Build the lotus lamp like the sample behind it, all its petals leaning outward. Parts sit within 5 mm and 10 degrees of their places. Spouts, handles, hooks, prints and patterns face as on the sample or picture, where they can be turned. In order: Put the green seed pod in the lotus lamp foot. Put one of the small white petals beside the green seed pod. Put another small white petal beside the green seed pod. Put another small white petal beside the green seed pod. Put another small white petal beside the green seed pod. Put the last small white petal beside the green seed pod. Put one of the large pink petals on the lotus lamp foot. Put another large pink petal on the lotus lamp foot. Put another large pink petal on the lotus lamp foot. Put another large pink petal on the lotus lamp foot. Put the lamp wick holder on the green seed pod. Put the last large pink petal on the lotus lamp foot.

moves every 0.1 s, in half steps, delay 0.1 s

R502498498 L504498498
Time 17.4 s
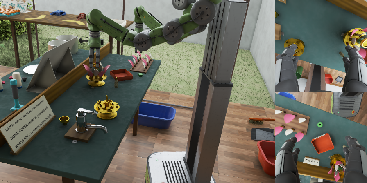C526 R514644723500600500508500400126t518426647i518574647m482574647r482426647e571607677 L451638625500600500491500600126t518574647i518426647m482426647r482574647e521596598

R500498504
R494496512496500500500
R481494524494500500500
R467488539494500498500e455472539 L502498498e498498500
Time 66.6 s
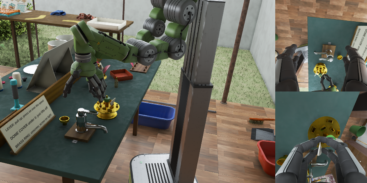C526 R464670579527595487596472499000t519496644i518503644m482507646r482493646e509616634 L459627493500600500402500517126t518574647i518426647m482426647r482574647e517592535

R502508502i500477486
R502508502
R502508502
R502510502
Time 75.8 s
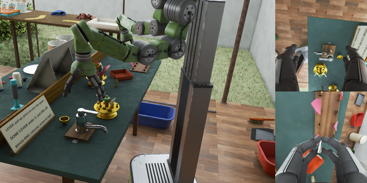C526 R501662760532595497594468488000t519494645i518507646m482506646r482493646e523601697 L459627493500600500402500517126t518574647i518426647m482426647r482574647e517592535

R440476403498474502500
R440482401498474502500
R440486401496474504500
R442488399496474504500
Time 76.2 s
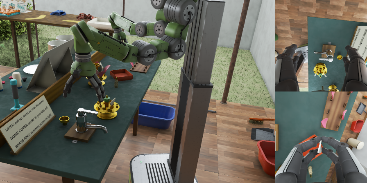C526 R488657741531595503595469505000t519494645i518507646m482506646r482493646e523600684 L459627493500600500402500517126t518574647i518426647m482426647r482574647e517592535

R444488397496474504500
R448490397496474504500
R452490395496476504500
R456492393494476504500
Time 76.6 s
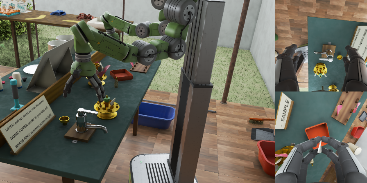C526 R475654720527596507593472523000t519494645i518507646m482506646r482493646e524599676 L459627493500600500402500517126t518574647i518426647m482426647r482574647e517592535

R458494391494476504500
R460494391494476504500
R464496389496478504500
R469496387496478504500
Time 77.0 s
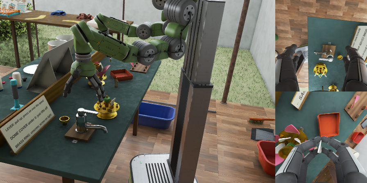C526 R466653699524597509588475539000t519494645i518507646m482506646r482493646e524599669 L459627493500600500402500517126t518574647i518426647m482426647r482574647e517592535

R473498387496478504500
R477498387496480504500
R481500388496482504500
R485500386496480504500
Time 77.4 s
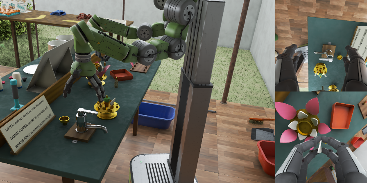C526 R459652676520597511582477553000t519494645i518507646m482506646r482493646e523600663 L459627493500600500402500517126t518574647i518426647m482426647r482574647e517592535

R489500386496480504500
R493500386496480502500
R497500386496480502500
R501500386498478502500e485496464
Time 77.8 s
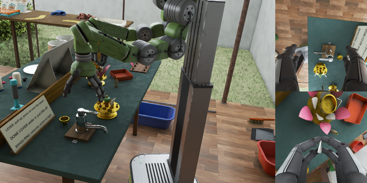C526 R455652652516598512574480564000t519494645i518507646m482506646r482493646e521600657 L459627493500600500402500517126t518574647i518426647m482426647r482574647e517592535

R505498384498478504500e487494462
R511500384498478502500e485494458
R517500386500478502500
R521500386500478502500
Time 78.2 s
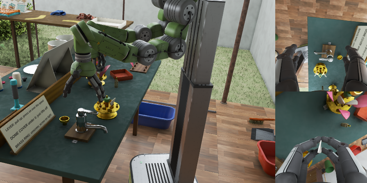C526 R455652628513598514563481575000t519494645i518507646m482506646r482493646e518599649 L459627493500600500402500517126t518574647i518426647m482426647r482574647e517592535

R525500389502478500500
R528500391502478500500
R532502391502476500500
R536504391502476498500
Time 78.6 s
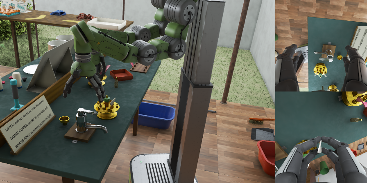C526 R459653605510598519550479584000t519494645i518507646m482506646r482493646e515598638 L459627493500600500402500517126t518574647i518426647m482426647r482574647e517592535

R538508391504476498500
R536514395504476498500
R534528405504478498500
R530538421502482498500
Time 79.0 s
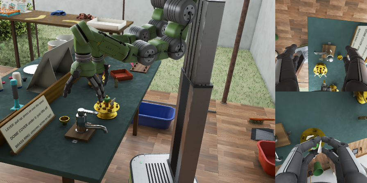C526 R466655582508597524535475590000t519494645i518507646m482506646r482493646e513596624 L459627493500600500402500517126t518574647i518426647m482426647r482574647e517592535

R523546447502488498500
R515548470500492500500
R508542490
R504530502498498500500
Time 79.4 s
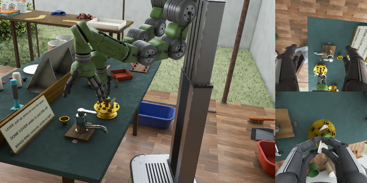C526 R470664569507596528525471592000t519494645i518507646m482506646r482493646e512597614 L459627492500600500402500517126t518574647i518426647m482426647r482574647e517592535

R502520506
R502514506
hold
hold
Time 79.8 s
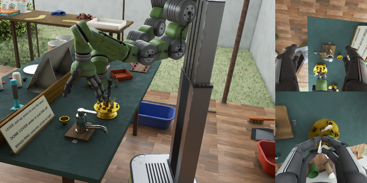C526 R471669569507596527524472593000t519494645i518507646m482506646r482493646e512599614 L459627493500600500402500517126t518574647i518426647m482426647r482574647e517592535

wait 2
Rt499517491i501474485m501472483r501527484
hold
R502498506
R502498508
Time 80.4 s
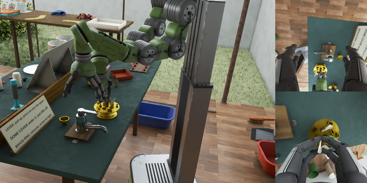C526 R471669569507596527524472593000t518494645i518507646m482506646r482493646e512600614 L459627493500600500402500517126t518574647i518426647m482426647r482574647e517592535

hold
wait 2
R502500502
R502504502498498498500
R502508502496498498500
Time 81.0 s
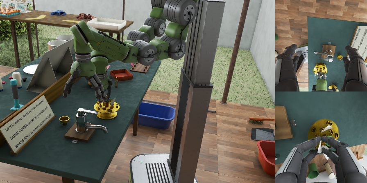C526 R471669570507596527524472593000t518494645i518507646m482506646r482493646e512600615 L459627493500600500402500517126t518574647i518426647m482426647r482574647e517592535

R502508502
R502508502
R502508502
R502508502
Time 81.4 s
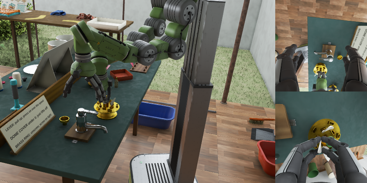C526 R471671569508596526523473593000t518494645i518507646m482506646r482493646e512601615 L459627493500600500402500517126t518574647i518426647m482426647r482574647e517592535

R502508504
R502508504
R502508502
R502506502
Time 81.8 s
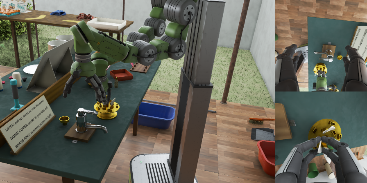C526 R471673569508596526523473593000t518494645i518507646m482506646r482493646e512602615 L459627493500600500402500517126t518574647i518426647m482426647r482574647e517592535

hold
hold
hold
R500500500504500498500t500511495i500484492m500482491r500517492
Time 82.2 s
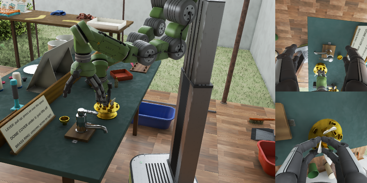C526 R471674569508596526523473593000t518494645i518507646m482506646r482493646e512602615 L459627493500600500402500517126t518574647i518426647m482426647r482574647e517592535

R500500498508500498500t500502499i500497499m500497499r500503499
Rt500499500i500501500m500501500r500499500
Rt500499500i500501500m500501500r500499500
Rt500498499i500501499m500501499r500498499
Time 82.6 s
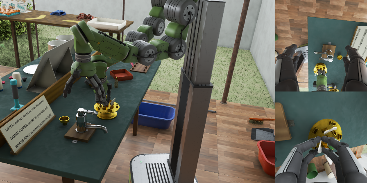C526 R471674569509595529523470592000t518493646i518508646m482508647r482492646e510600612 L459627493500600500402500517126t518574647i518426647m482426647r482574647e517592535

R502498504500500500500t500498500i500502500m500502500
Rt500492500i500507500m500508500r500493500
Rt500493501
hold
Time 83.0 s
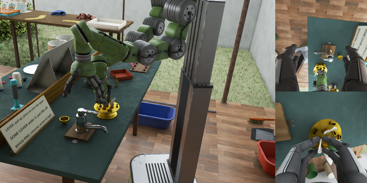C526 R471674569509595529523469592006t518489646i518511646m482511646r482489646e510600612 L459627493500600500402500517126t518574647i518426647m482426647r482574647e517592535

hold
R502494500
R500484496
R498468490
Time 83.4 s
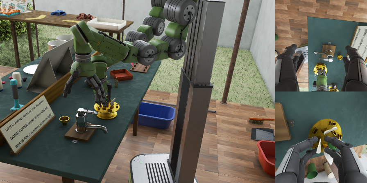C526 R471674569509595529523469592016t518484646i518516646m482516647r482484646e510600612 L459627493500600500402500517126t518574647i518426647m482426647r482574647e517592535

R496454484
R488448494500502500500
R478448510498506502500
R463452537496510502500
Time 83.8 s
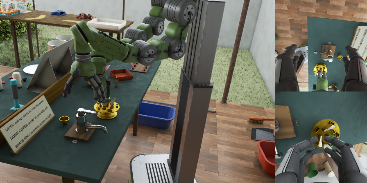C526 R469666566509595529523469592016t518484646i518516646m482516647r482484646e509595610 L459627493500600500402500517126t518574647i518426647m482426647r482574647e517592535

R453454563496512504500
R446460583496516504500
R442466591496516504500
R442474595496518504500
